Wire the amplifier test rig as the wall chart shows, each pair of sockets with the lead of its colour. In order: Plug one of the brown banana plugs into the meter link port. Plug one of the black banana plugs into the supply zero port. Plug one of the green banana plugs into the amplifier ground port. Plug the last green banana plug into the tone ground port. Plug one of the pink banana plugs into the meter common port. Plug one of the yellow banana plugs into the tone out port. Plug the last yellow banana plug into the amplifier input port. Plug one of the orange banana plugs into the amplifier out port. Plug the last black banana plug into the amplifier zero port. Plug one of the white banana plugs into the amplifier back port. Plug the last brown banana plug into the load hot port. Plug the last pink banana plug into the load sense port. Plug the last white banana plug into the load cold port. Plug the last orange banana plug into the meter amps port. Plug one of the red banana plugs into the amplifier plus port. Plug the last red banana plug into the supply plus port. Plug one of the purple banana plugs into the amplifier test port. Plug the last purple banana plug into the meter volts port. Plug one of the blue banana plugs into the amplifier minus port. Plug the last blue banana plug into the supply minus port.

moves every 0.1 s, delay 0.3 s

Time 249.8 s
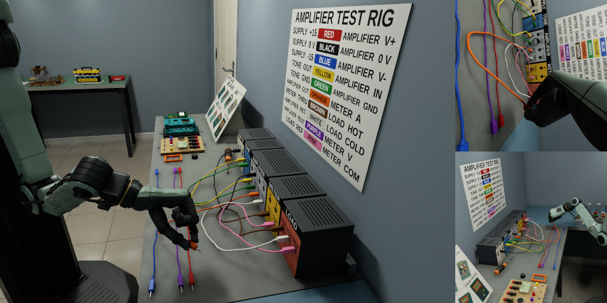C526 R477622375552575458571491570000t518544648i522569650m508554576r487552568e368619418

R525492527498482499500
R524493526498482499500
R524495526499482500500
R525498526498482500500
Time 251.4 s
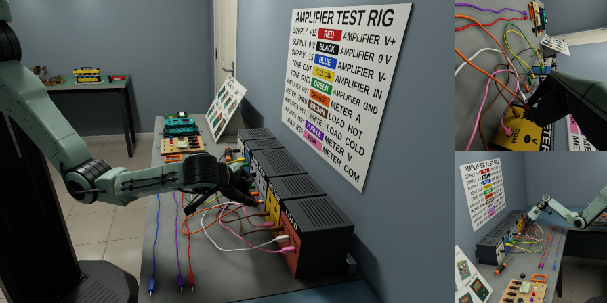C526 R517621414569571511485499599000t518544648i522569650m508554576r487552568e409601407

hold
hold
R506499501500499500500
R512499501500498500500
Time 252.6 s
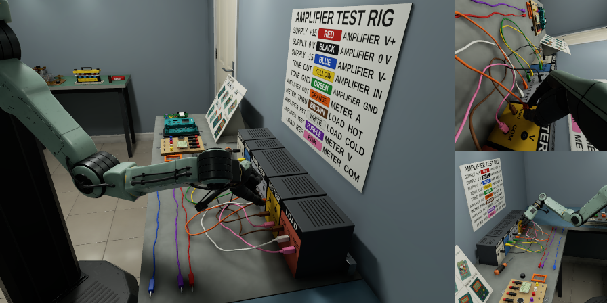C526 R523620415566574511484500599000t520543649i521569651m508555575r487552567e416595407

Rt501519493i503483493
Ri503481493
hold
hold
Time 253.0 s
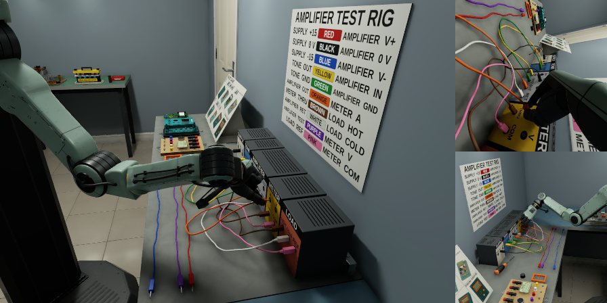C526 R523620416565575510484500599000t520543649i522569650m508554576r487552567e416595407

R503501501500500501500
R504501501500500502500
hold
R503500501
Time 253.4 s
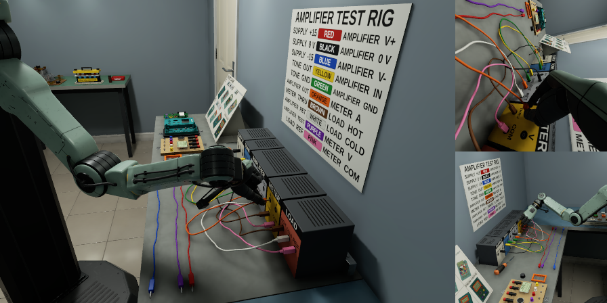C526 R523620415565575511484500599000t520544648i521569650m508554576r487552567e416595407

Rt500518494
hold
hold
R504501502
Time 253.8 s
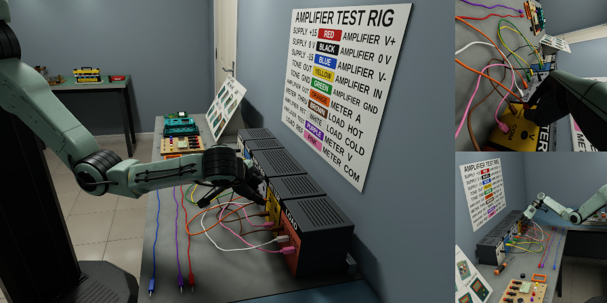C526 R523620415563577511484499599000t520544648i521569650m508554576r487552567e417594407

R504501502499500500500
R505500501499500502500
R505500500500500503500
R505500501
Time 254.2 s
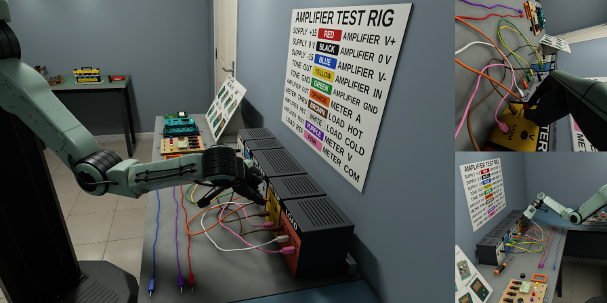C526 R523620416563577511484499599000t520544648i522569650m508554576r487552567e417594407

R505501502
R505501502
R505501502t499518494
R505501502
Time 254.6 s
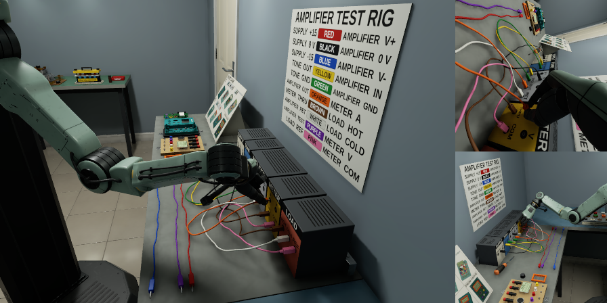C526 R525620416561578510484500599000t520544648i522569650m508554576r487552567e420592406

R506501501
hold
hold
hold
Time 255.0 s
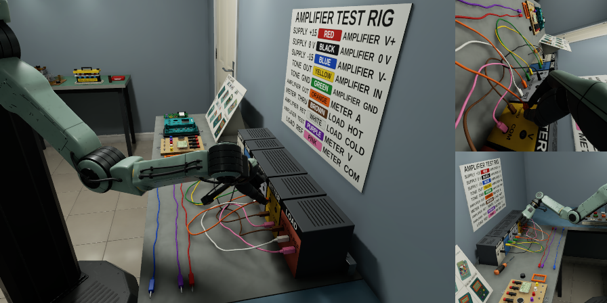C526 R525619416561579510484500599000t520544648i522569650m508554576r487552567e420592407

R503501500500501498500t499509497i502490497
R501500500500501497500t500501500i500499500
R500501500500501496500t500499500i500501500
R500501500501501496500
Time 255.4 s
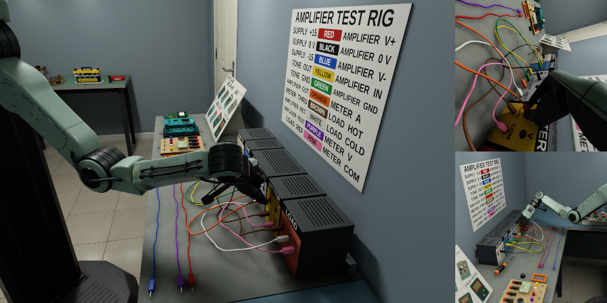C526 R525619416561579510484500599000t520544648i522569650m508554576r487552567e420592407

R499501500501500496500t500499500i500501500
R497500499500500496500i500501500
R492502498500501496500t500497499i499503499
R487505498501501496500t500502500i500499500m500499514r500497513
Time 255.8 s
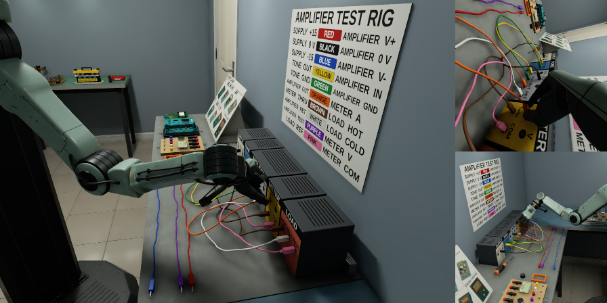C526 R525619416565576509486500599001t520542649i522570651m508554576r487552567e417594407

R486505497501500496500t500505500i500499500
R487504497501500496500t500504500i500501500
R492503498501501497500t500505500i500501500r500500503
R497502499500501497500t500504500
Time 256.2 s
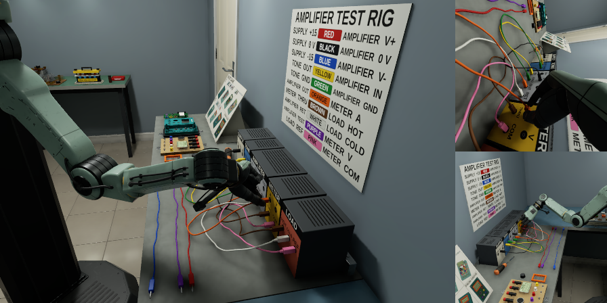C526 R522620415569571509487500599003t520540648i521572650m508553579r487551569e412599408

R499501500500500498500
Rt500505500
Rt500505500
Rt500505500
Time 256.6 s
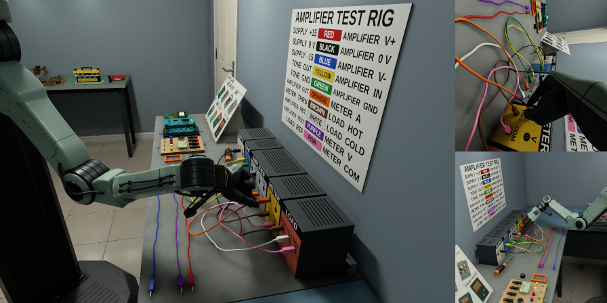C526 R518621414573567509488500599000t520546649i521573650m508553590r487549580e407603408

Ri500498499
Rt500509496i501491497m500500498r500500499
R501500501t501516494i502484495m500499496r500500496
Rt502520492i503481494
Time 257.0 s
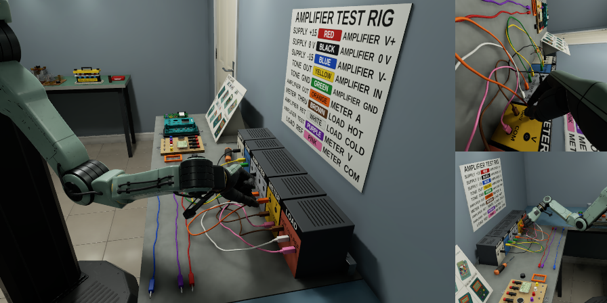C526 R518621414574567510487500599000t520549649i521572651m508553590r487549580e406603408

Rm500500496r500500496
Rm500500496r500500497
R501501501m500500496r500500497
Rt502520492m500500496r500500497
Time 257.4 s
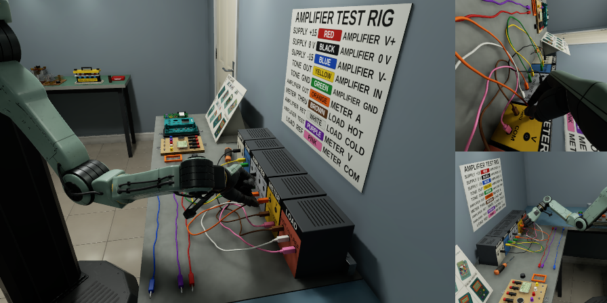C526 R518621414574567510487500599000t520550649i522569649m508552587r487549577e406603408

R501500501t503527488i505476489m500500496r500501497
R503500500t503530486i505474487m500500496r500501497
R506500501t503530486i505474487m500500496r500501497
R509500502m500501497r500501497
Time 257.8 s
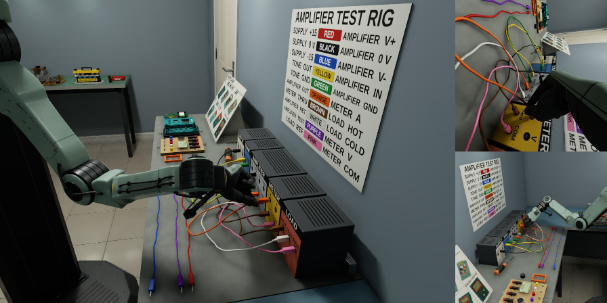C526 R518621414574567509487500599000t520552649i522566649m508552582r487549573e407603408

R511500502
R513501501m500501499r499502499
R515501502m500501499
R516501504i504473487
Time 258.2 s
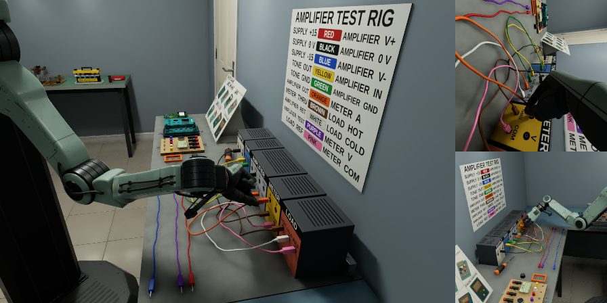C526 R519621414573567510487500599000t521553648i523566649m508553577r487550569e408602408

R517501505
R518501503
hold
R518501502
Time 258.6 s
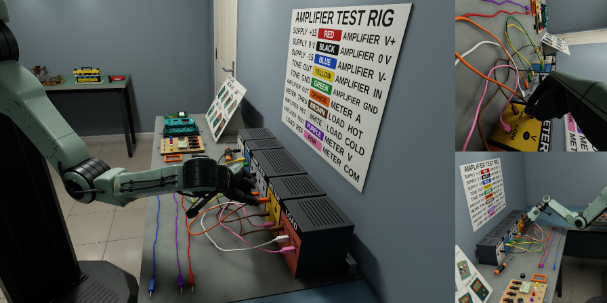C526 R519621414573568510486500599000t521553648i524566649m508554576r486552568e409601408

hold
hold
R519501502
R519501501t505541477i507463479
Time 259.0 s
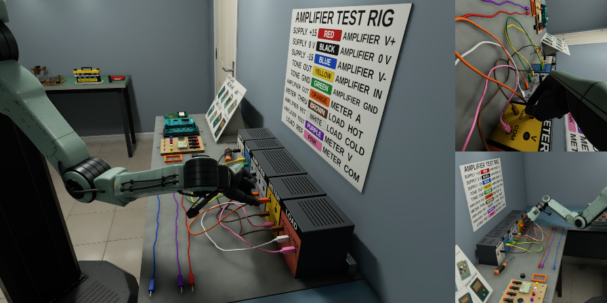C526 R520621414572568511486500599000t520553648i523565649m508554576r486552568e409601407

R518501503t506543474i508461476
R515501505t506544474i508461476
R515501506
R515502506
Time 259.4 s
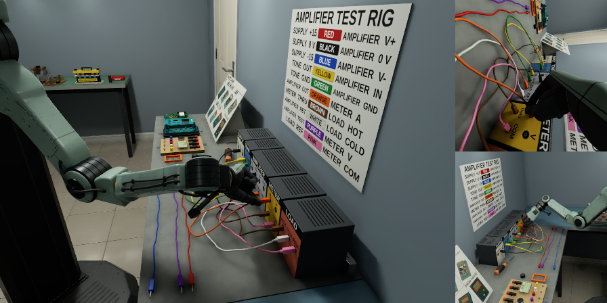C526 R520621414572568511486500599000t520553648i523565649m508554576r486552568e410600407

R515503504
R515504502
R515503501
R515502500
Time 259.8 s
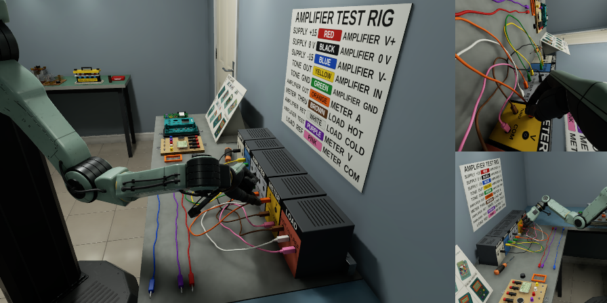C526 R521621414573568510486500599000t520553648i523564648m508554576r486552568e410600408

R515502501
R515502503
hold
hold
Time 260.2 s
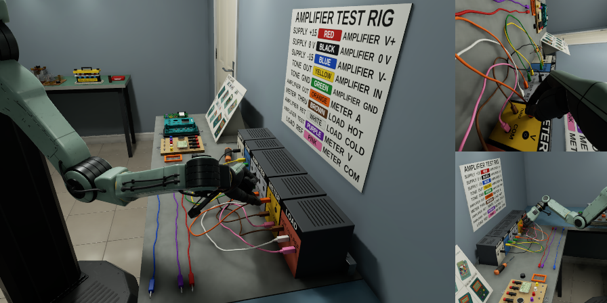C526 R521621414573568511486500599000t520553648i523564648m508554576r486552568e410600407

R508501502t506540477i507466480m500500501r500499500
R502500500t503519490i503482492m500498504r501498505
R500500500t500494499i499503500m500498511r500499507
R499500500t500485501i498510502m500500508r501497509
R498500500t498485501i496513503m500500508r500498508
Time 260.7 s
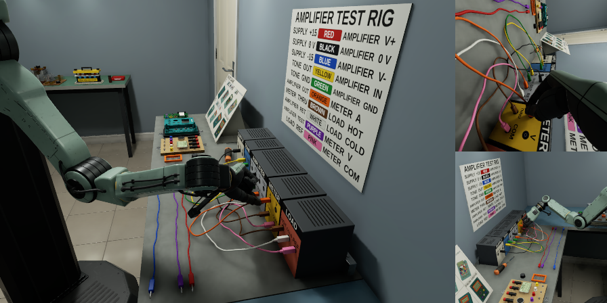C526 R521621414573568510486500599000t520553648i523564648m508554576r486552568e409601408

R498497499500502500500t500488501i496512502m499500505
R494489497500506500500t500496500i498506501m499500503
R488481494501511501500t500501500i499500500m500500502
R483480490501516502500i500498500
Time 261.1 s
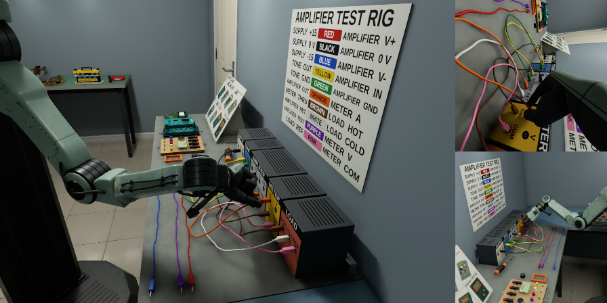C526 R520621414574567510487500599003t520540649i522572650m508553586r487548577e408602408

R480484486501518502500
R480491483502519502500
R480496480502519502500
R480499478502519502500
